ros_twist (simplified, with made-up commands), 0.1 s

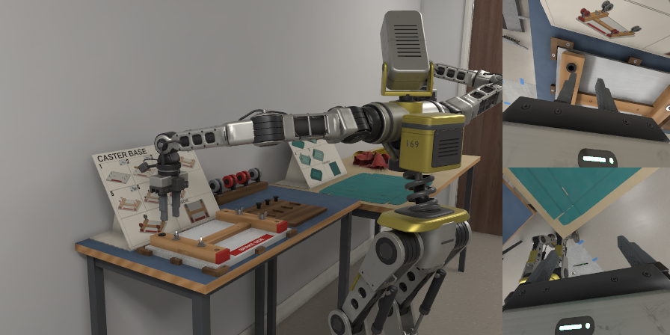R 291 -408 319, 0 0 -100, 0 -100 0, 110. L 272 708 100, 0 0 -100, 38 -92 0, 36. Base. Camera -991 1247 506, 82 -53 -19, -54 -84 0

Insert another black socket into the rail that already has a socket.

right_twist: {linear: {x: 0.000, y: 0.000, z: 0.000}, angular: {x: 0.00, y: 0.00, z: 0.00}}
right_gripper: {position: 0.110}
left_twist: {linear: {x: 0.100, y: -0.245, z: -0.001}, angular: {x: 0.00, y: 0.00, z: 0.00}}
left_gripper: {position: 0.036}
cmd_vel: {linear: {x: 0.000, y: 0.000}, angular: {z: 0.00}}
